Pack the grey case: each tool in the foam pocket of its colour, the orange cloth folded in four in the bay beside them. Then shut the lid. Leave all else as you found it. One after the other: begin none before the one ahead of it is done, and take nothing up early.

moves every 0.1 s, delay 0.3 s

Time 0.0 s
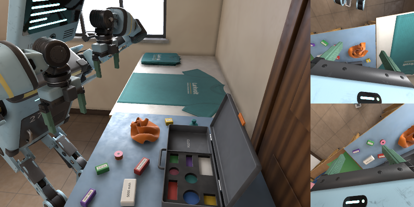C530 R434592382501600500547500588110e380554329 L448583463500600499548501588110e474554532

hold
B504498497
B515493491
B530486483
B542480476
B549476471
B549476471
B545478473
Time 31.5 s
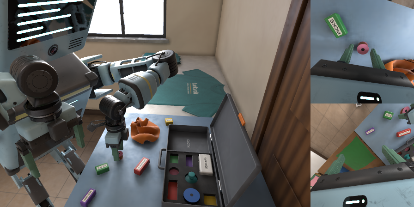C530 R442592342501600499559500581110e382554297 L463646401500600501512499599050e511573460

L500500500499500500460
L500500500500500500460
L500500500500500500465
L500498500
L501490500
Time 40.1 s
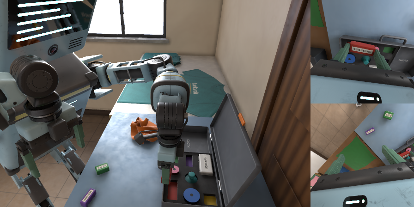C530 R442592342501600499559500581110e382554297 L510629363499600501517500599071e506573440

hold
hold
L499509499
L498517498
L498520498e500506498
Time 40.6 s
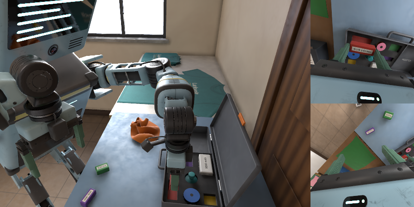C530 R442592342501600499559500581110e382554297 L514629359500600500511500599071e504574436

L498516499
L499513500
L500510500
L500509500
L500508500
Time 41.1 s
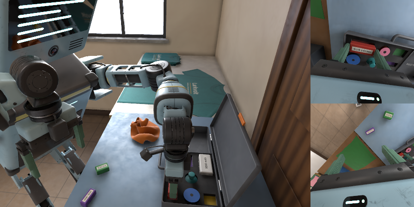C530 R442592342501600499559500581110e382554297 L513638358500600501511499599071e505577435

L500505500
hold
hold
R501499490 L500500500500500500510
R502497479 L500498500500500500508
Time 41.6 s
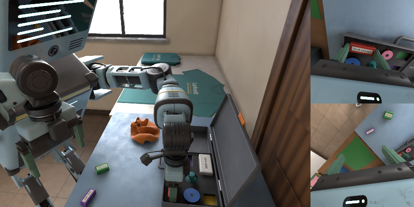C530 R442592342501600499559500581110e382554297 L513642358500600500511500599071e505579435

R503496467 L500489500
R504495458e487506492 L498480500500501500500
R504494455e487505493 L491478499500507500500
R503494458500500500500e490504495 L484483498500513500460
R502497467 L479491499500517501460
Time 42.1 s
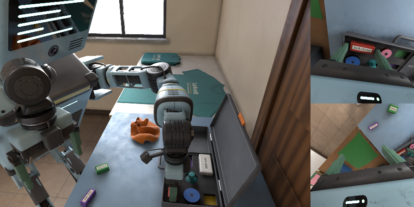C530 R443591331501600500559500581110e379556295 L513638358500600500511500599079e505578435

R502497477 L478496499500518501473
R502498489 L477499499500518500500
R501499497 L476500499500518500500
L476499498500518500500
L477499498500518500500e497496495
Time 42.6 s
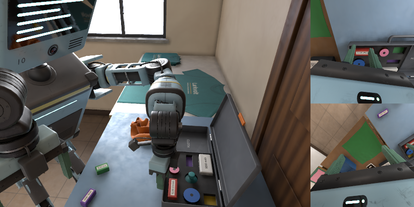C530 R444589313500600500559500581110e375559292 L503632357500600500537500593038e504574435

L477499499500518501500
L477500499500518501500
L477499499500518500500
L477500499501518500500
L477499498501518500500
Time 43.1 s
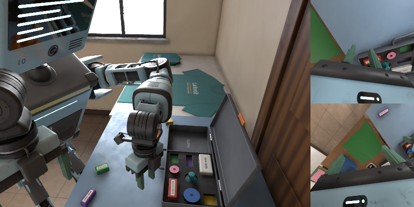C530 R444588313500600500559500581110e375559293 L491632357500600500566500575038e504573434

L477499498500518501500
L477500499500518501500e496497494
L477500499500518500500
L477499498500518500500
L477499498500518500500
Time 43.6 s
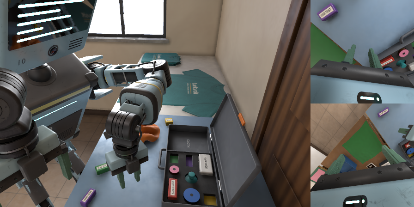C530 R444588313501600500559500581110e375559293 L478631356500600500588500548038e502573431

L476499499500519500500
L477499499500518500500
L477500498500518501500
L477500498500518501500
L477499499500518500500e493499490
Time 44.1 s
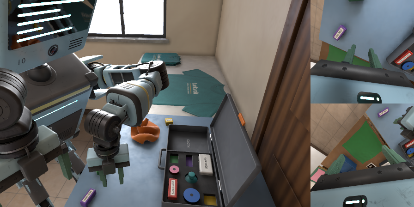C530 R444588313500600500559500581110e375559293 L465631356500600500599500515038e499573426

L477499499500518500500e492496490
L478499498500517500500
L480500498500516500500
L484500499500513500500
L489499500500509500500
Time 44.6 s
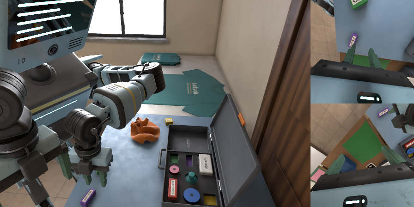C530 R444588313501600500559500581110e375559293 L453631355500600500598500481038e496573421

L494499500
hold
hold
hold
L499511500
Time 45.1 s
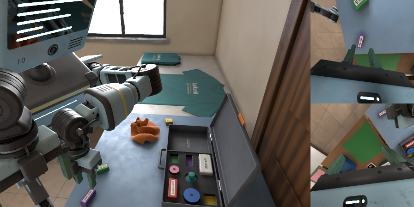C530 R444588313500600500559500581110e375559292 L446630355500600500593500464038e493573417

L497522500
L496529500
L497529500
L498525500e499512496
L499520500e499508497
L499511500e499504498
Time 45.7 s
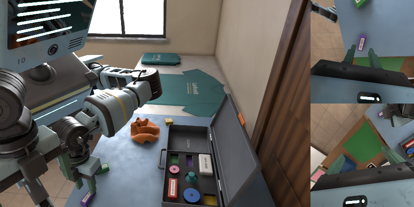C530 R444588313501600500559500581110e375559292 L445638355500600500594500465038e493577416

hold
hold
L500501501500500500462
hold
hold
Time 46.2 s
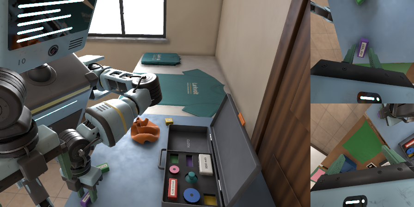C530 R444588313501600500559500581110e375559293 L445647355500600500594500465038e493581415

hold
L500498500
L502489500
L506480501500499500500
L519478507501498500500
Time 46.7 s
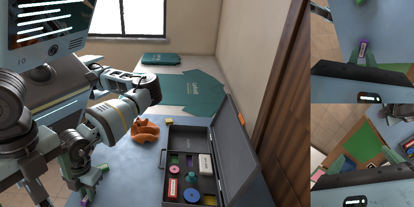C530 R444588313500600500559500581110e375559293 L445647355500600500594500465021e493581415

L534480514501497500500
L543482518500497500500
L546484518500496501500e520490536
L547486518500496500500
L548489518500496500500
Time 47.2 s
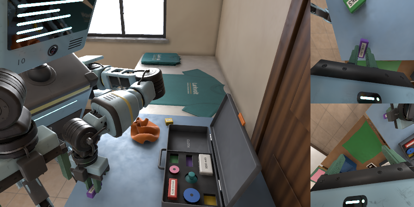C530 R444588313501600500559500581110e375559293 L453638358500600500594500467021e497577421

L548492519501496500500
L549495520501496500500
L548498520500496500500
L548499519500496500500e508501529
L548500519500496499500e506501525
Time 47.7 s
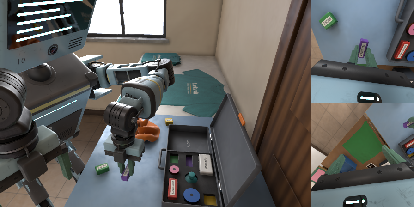C530 R444588313501600500559500581110e374559292 L479631367499600500597501474021e507575440

L549500519500496499500e505502524
L549500519500496500500e504503521
L549500519500496500500e503503518
L546500518500496499500
L543500517500496499500
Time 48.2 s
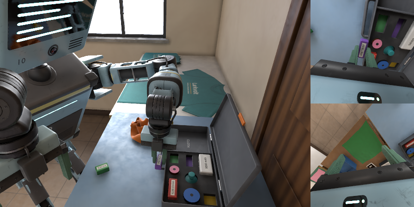C530 R444588313501600500559500581110e375559293 L505631378500600500598500481021e511577455

L533500513
L522500509501498500500
L511499503
hold
L500500500
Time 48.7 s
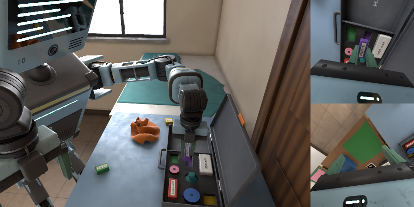C530 R444588313501600500559500581110e375559293 L529631387499600500599500488021e512579463

hold
L500500500
hold
L499504500
L498512503
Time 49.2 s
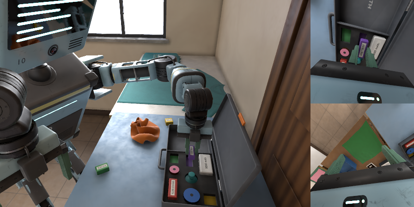C530 R444588313501600500559500581110e375559293 L532631388500600501599500489021e512579463

L498518504
L498518503
L499514502e500502504
L499511501
L500509500
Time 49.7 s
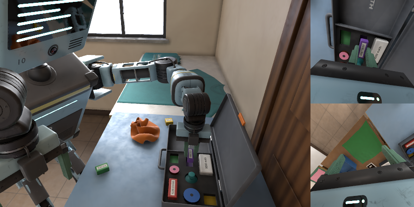C530 R444588313501600500559500581110e375559293 L531636389500600501599500489021e513581464

L500510500
L500506500
L500503500
hold
hold
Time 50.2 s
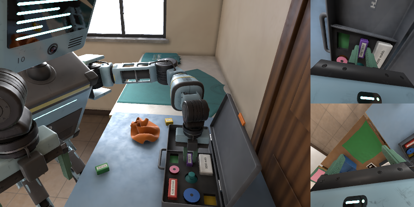C530 R444589313500600500559500581110e374558292 L531642389500600501599500489021e513583464

L500500500500500500510
L500500500500500500508
hold
hold
L500498500
L500489500
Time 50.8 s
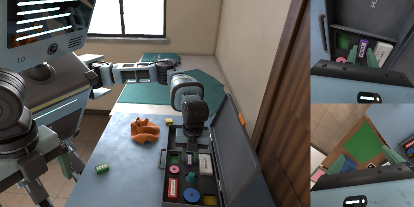C530 R444588313501600500559500581110e374558292 L531642389500600500599500489029e513583464

L497479500500501500500
L483478499499506500500
L467482498500512500517
L455490497500516500500
Re500500501 L450495496500517500500e499493500
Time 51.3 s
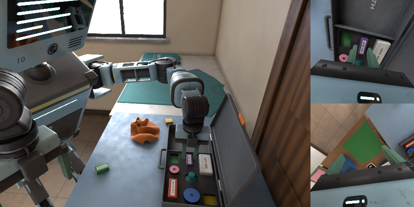C530 R444588313500600500559500581110e374558292 L530636389500600500599500487029e513582465

L448499496500518501500e499494497
L448498496500519501500e499496493
L448498496500519500500e499497489
L448499497501518500500e498496484
L448498496500518501500e497495481
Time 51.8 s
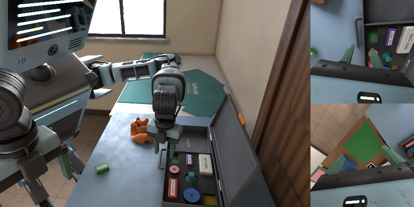C530 R444588313501600500559500581110e374558293 L504632387500600500591500458046e512578465

L448498496500518501500e497495480
L448498497500518501500e495495475
L449499497500518501500e494496473
L451499496500518501500e492496470
L454498496500516500500
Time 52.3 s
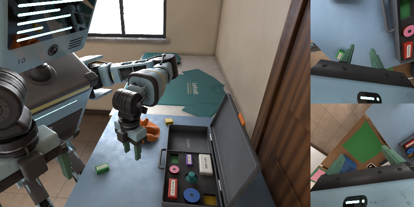C530 R444588313501600500559500581110e374558293 L479631386501600500573499432046e511576457

L464499497500512500500
L476500499500509500500
L489499499
L497499500
L500500500500500501500
